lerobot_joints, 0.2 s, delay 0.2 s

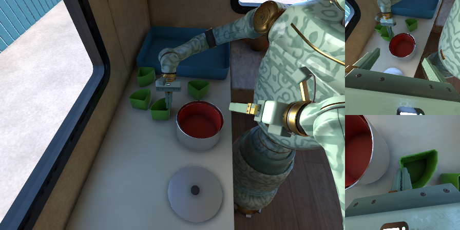R joints 28 51 -24 106 -133 90 -65, 473 -269 78, 21 46 -86, 91 -41 0, 2. L joints 71 41 -37 138 -113 96 -54, 339 53 355, 7 -74 -67, -89 26 -38, 110. Torso joints 310. Base. Camera 635 270 756, -19 -57 -80, -93 36 -3
{"right_j1.pos": 27.8, "right_j2.pos": 51.3, "right_j3.pos": -24.2, "right_j4.pos": 106.3, "right_j5.pos": -133.2, "right_j6.pos": 90.0, "right_j7.pos": -65.1, "right_grip.pos": 2, "left_j1.pos": 70.6, "left_j2.pos": 40.7, "left_j3.pos": -37.1, "left_j4.pos": 138.1, "left_j5.pos": -112.8, "left_j6.pos": 96.1, "left_j7.pos": -54.3, "left_grip.pos": 100, "t1.pos": 310.3, "forward.pos": 0.0, "left.pos": 0.0, "turn_left.pos": 0.0}

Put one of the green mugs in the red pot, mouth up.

{"right_j1.pos": 29.9, "right_j2.pos": 52.7, "right_j3.pos": -22.8, "right_j4.pos": 109.1, "right_j5.pos": -132.8, "right_j6.pos": 94.2, "right_j7.pos": -64.1, "right_grip.pos": 0, "left_j1.pos": 70.6, "left_j2.pos": 40.7, "left_j3.pos": -37.1, "left_j4.pos": 138.1, "left_j5.pos": -112.8, "left_j6.pos": 96.1, "left_j7.pos": -54.3, "left_grip.pos": 100, "t1.pos": 310.2, "forward.pos": 0.0, "left.pos": 0.0, "turn_left.pos": 0.0}
